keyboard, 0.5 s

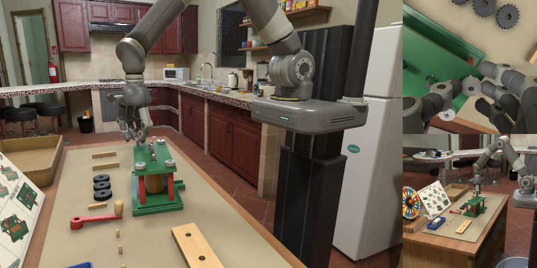R -216 235 843, 0 100 0, -70 0 71, 24, tips 0 -23 175, 30 20 177, 0 24 178, -30 20 177. Base. Camera 412, 0 26 96, 100 0 0

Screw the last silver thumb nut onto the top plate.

> f4 s2 x15
